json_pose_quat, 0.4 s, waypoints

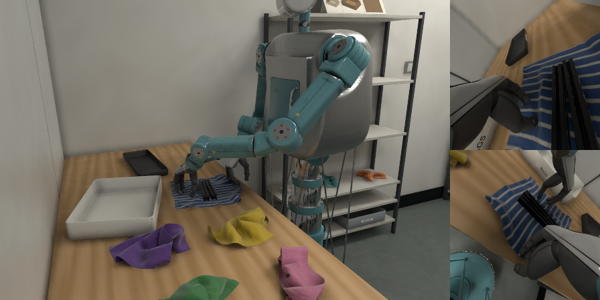R 253 -78 21, -34 5 -94, 93 -13 -35, 20, tips 15 29 124, 21 65 125, 4 64 125. L 486 -65 15, 0 -1 -100, -47 88 0, 34, tips 16 -22 124, 22 -71 126, 4 -71 125. Base. Camera 800 1097 532, -36 -89 -29, -92 38 -2
{"right": {"position": [0.253, -0.078, 0.021], "rotation": [0.133, -0.741, -0.648, 0.115], "gripper": 0.020, "thumb": [0.015, 0.029, 0.124], "index": [0.021, 0.065, 0.125], "middle": [0.004, 0.064, 0.125]}, "left": {"position": [0.486, -0.065, 0.015], "rotation": [0.001, 0.240, -0.971, 0.002], "gripper": 0.034, "thumb": [0.016, -0.022, 0.124], "index": [0.022, -0.071, 0.126], "middle": [0.004, -0.071, 0.125]}, "base": [0.000, 0.000, 0.000]}

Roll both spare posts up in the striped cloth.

{"right": {"position": [0.260, -0.078, 0.039], "rotation": [0.119, -0.744, -0.650, 0.102], "gripper": 0.028, "thumb": [0.015, 0.026, 0.124], "index": [0.021, 0.069, 0.125], "middle": [0.004, 0.068, 0.125]}, "left": {"position": [0.485, -0.064, 0.011], "rotation": [0.002, 0.240, -0.971, -0.001], "gripper": 0.035, "thumb": [0.015, -0.021, 0.125], "index": [0.021, -0.072, 0.126]}}
